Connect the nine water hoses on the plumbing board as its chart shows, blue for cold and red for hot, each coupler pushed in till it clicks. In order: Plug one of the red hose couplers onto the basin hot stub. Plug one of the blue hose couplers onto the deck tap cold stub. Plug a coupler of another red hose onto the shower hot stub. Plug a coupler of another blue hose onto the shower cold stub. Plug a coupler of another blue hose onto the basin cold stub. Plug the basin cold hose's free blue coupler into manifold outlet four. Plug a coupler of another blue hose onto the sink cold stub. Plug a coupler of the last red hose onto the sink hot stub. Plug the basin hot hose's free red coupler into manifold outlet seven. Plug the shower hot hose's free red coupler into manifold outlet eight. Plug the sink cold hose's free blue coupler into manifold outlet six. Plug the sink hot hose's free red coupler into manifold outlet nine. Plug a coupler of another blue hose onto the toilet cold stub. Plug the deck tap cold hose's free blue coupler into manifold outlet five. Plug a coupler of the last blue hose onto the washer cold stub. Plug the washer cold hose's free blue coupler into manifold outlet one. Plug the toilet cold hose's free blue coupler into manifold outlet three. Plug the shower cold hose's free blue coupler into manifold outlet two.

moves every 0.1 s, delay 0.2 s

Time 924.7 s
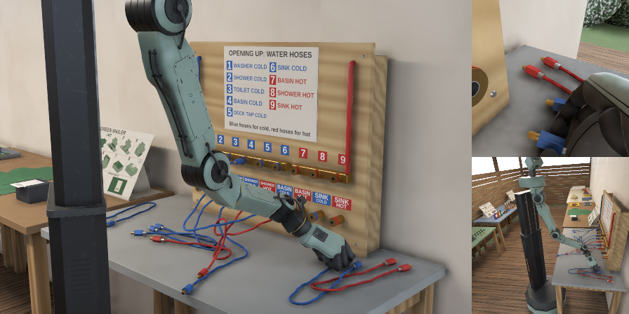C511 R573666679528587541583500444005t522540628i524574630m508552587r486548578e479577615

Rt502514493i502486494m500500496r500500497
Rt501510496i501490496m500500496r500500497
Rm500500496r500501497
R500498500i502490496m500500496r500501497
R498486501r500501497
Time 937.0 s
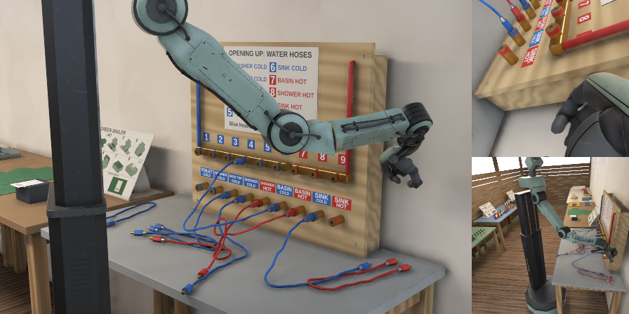C511 R620603663544586525451500587019t522529629i523583631m508552589r486548580e529551606

hold
R499500501
R500502501
R500505500e500504500
R500510500e500511500
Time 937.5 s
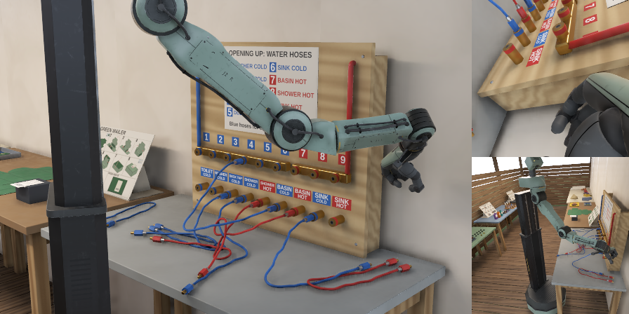C511 R620604663545586526451500587019t522529629i523583631m508552589r486548580e529550606

R500516500e500517500
R500520500e500520500
R500524500e500521500
R500526500e500521500
R500523500e500521500
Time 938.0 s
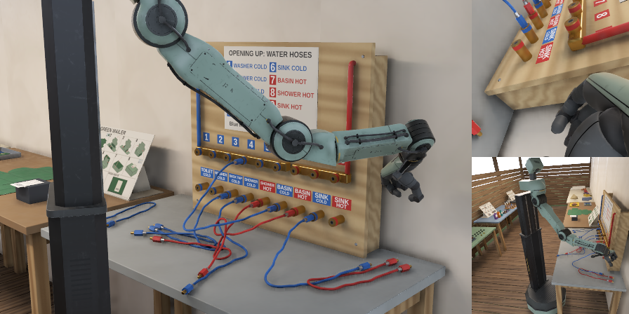C511 R620613663545586526451500587019t522529629i523583631m508552589r486548580e529559606

R500520500e500521500
R500519500e500521500
R500520500e500521500
R500521500e500521500
R500521500e500521500
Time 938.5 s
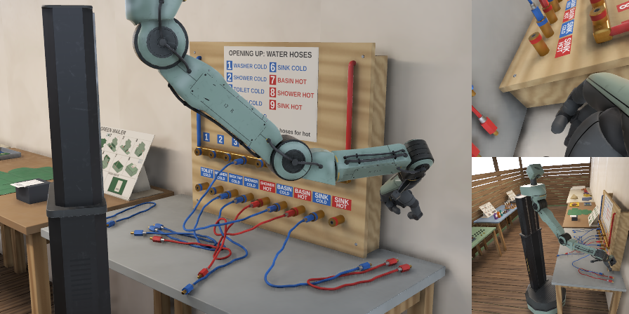C511 R620625663545586526451500587019t522529629i523583631m508552589r486548580e529570606

R500520500e500521500
R500521500e500521500
R500521500e500521500
R500521500e500521500
R500521500e500521500
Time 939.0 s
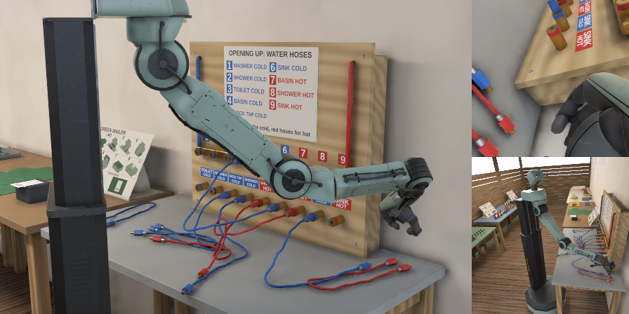C511 R620637663545586526451500587019t522529629i523583631m508552589r486548580e529582606

R500520500e500521500
R500518500e500521500
R500515500e499521500
R500509500e499515500
R500504500
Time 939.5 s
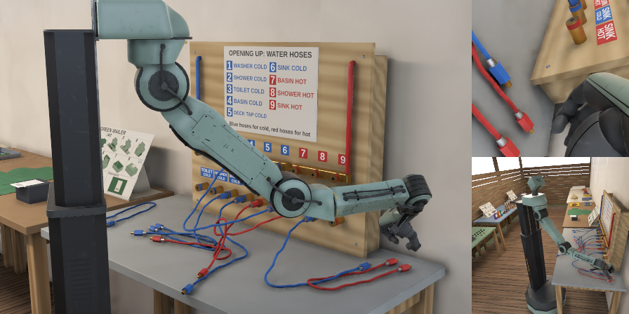C511 R620647663545586526451500587019t522529629i523583631m508552589r486548580e529594606

hold
hold
hold
R500501499
R502504494498499499500t500496500i499504500
R504508490497499499500t499493500i499507500
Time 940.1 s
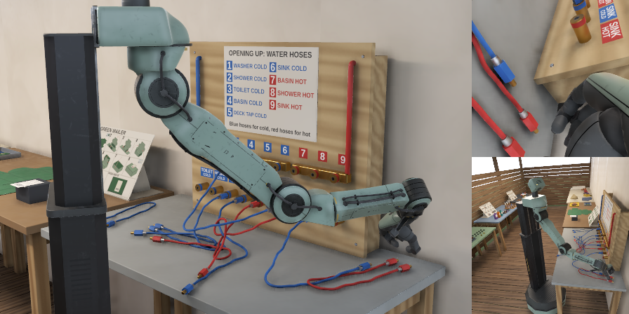C511 R620648663545586526451500587019t522529629i523583631m508552589r486548580e529595606

R504511491497499499500t496490506i498509505
R503513495497499499500t495490512i498507509
R502513498497499498500t498490515i498509515
R500512499497499498500t500493513i499505513
R500512499496499499500t503495508
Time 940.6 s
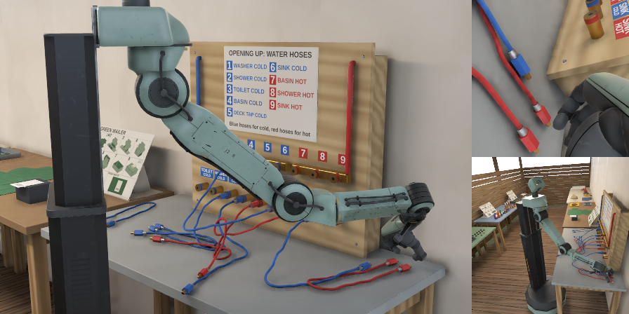C511 R622654659546586522449505586037t518517638i520594639m508552589r486548580e531593605

R500511500497499499500i500503503
R500508501498500499500t501499501i500503501
R500506499
R502502495500501500500
R504500491500503500500t499500500
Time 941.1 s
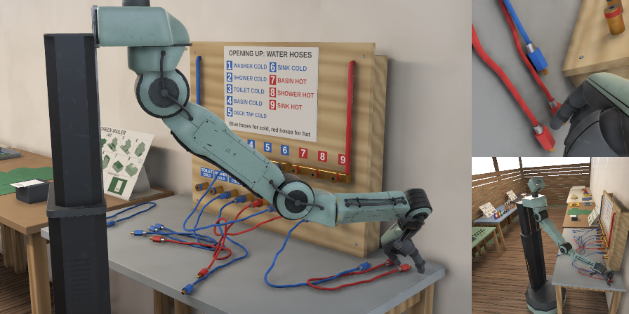C511 R622659659547586518448510585047t521511649i519601650m508552589r486548580e531593606

R505500489500505500500
R505500490500506500500
R503500494500505500500
R501500498
hold
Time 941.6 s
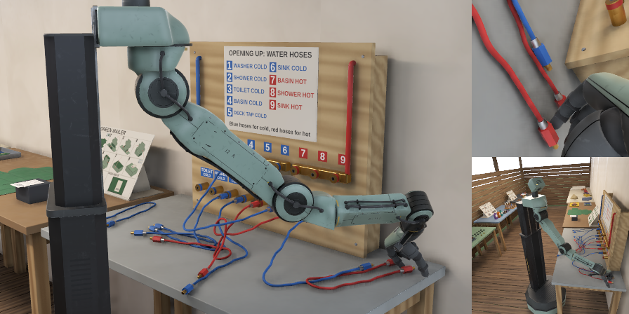C511 R624660654549586515455510589047t519511649i519602650m508552589r486548580e530594604

hold
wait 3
R500499499
hold
hold
hold
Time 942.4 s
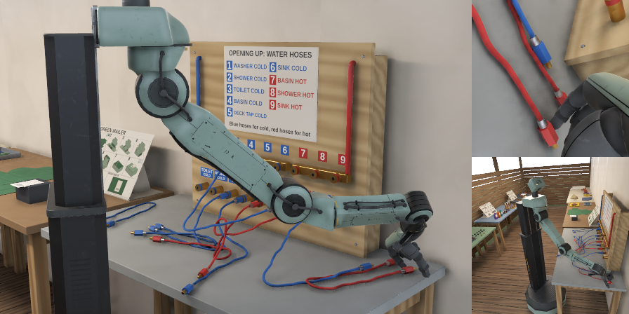C511 R624659654549586514456510589047t519511649i519602650m508552589r486548580e530595604

hold
R500504504501500501500t500502497i500496494
R501507508503501501500t501506490i501493489
R501508510504502501500t502510483i502491484
R500508511504502502500t502509483i502492486
R499507511504502502500t502508489i502491492
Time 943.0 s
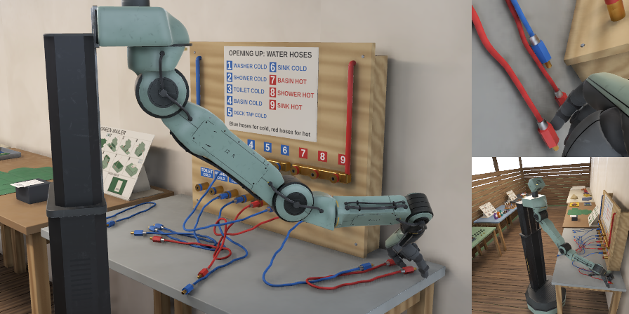C511 R625661656548586516457507590038t520516643i520595641m508552589r486548580e531593605

R499506510504502502500t501505496i501496497
R499506507t500503499i500496500
R499504504i500497500
R499503501501500500500
Rt500503500
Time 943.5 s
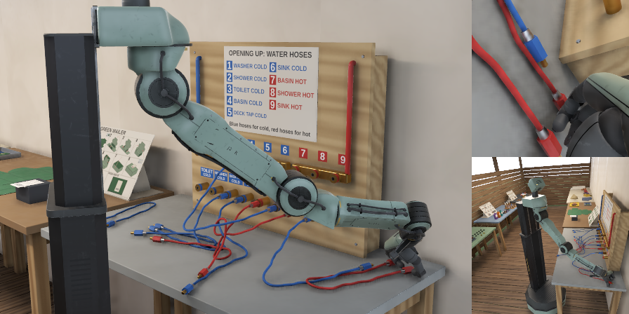C511 R624665661546587520459501591023t522526629i522585630m508552589r486548580e533590606

Rt500503499i500497499m500500499r500500499
Rt500507498i501493498m500500497r500500497
R500500500t501511497i502489496m500500496r500500496
Rt502517494i503484493m500500496r500500496
Rt500496502i500502502m500500503r500500503
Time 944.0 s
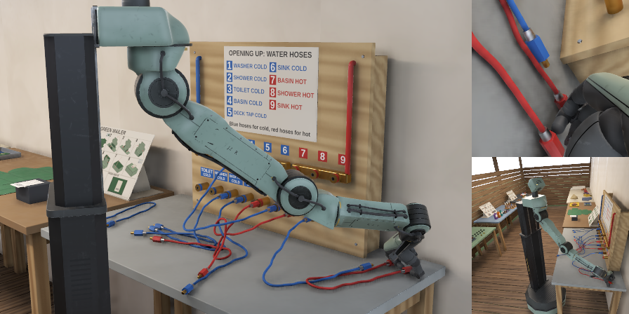C511 R624666661546587520459500591014t522532627i523578629m508552587r486549578e533590606

Rt500497501i500500502m500500504r500500503
Rt500506498i501492498m500501500r500501500
Rt502518493i503482492m500500496r500500496
Rt502518493i503483492
Rt501515494i502486494m500500496r500500497
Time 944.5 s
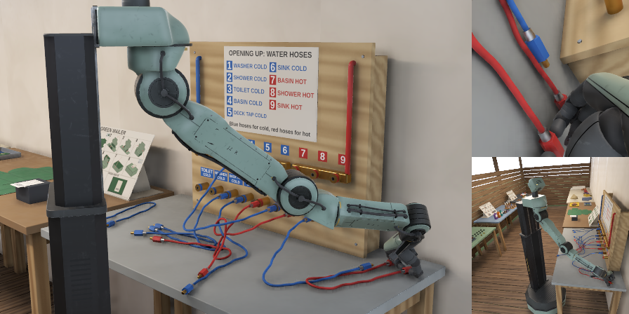C511 R624666661546587520459500591006t523537627i524572628m508553587r486549577e534590606

Rt501511496i502490496m500500496r500500497
Rm500500496r500501497
Rt501513494i503487494m500500496r500501497
Rt501515493i503485492m500500496r500501497
Rt502517491i503483490m500500497r500501497
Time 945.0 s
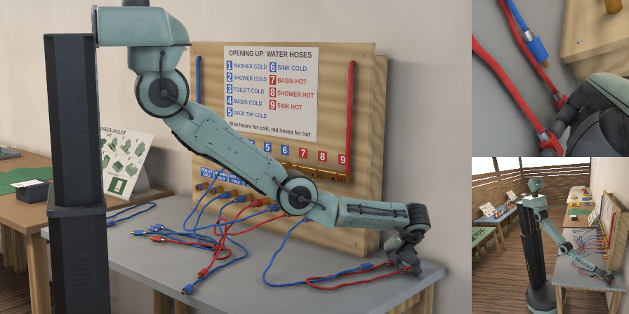C511 R624665661546587520459500591005t523538628i525571629m508552581r486549572e533590606

Rt502519490i502481489m500501498r500501497
R500499500t503521489i504480488m500501498r500501498
R497489501m500501499r500501499
R493478502m500501499
R485475504499498499500
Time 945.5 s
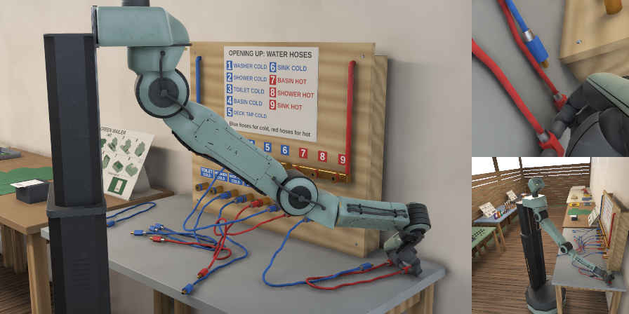C511 R624665661545587520459500591005t523538628i524571630m508553576r486551568e532592606

R478477506497497499500
R474480508497496499500
R471481509497495499500
R464483510495494498500
R458485511494493498500
